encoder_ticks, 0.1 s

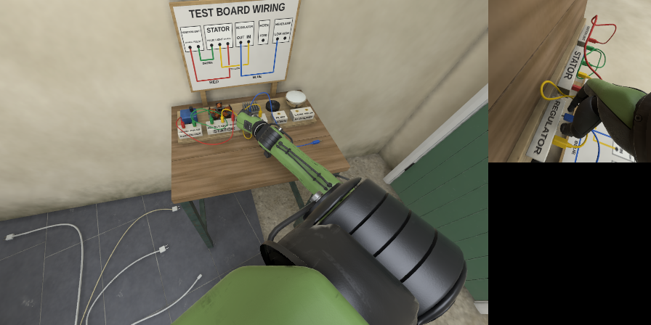R joints 2 38 92 -22 -38, 587 -461 60, 60 -73 -33, 78 62 3, 16, tips 15 25 124, 15 68 125, 6 43 74, -10 40 66. Torso joints 637. Base. Camera 107 -46 613, 46 -37 -81, -63 -78 0
2066,2475,3098,1794,1614,16,15,25,124,15,68,125,6,43,74,-10,40,66,637,0,0,2048

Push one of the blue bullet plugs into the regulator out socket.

2075,2475,3111,1757,1607,15,15,25,124,14,68,125,7,44,74,-10,40,65,637,0,0,2048
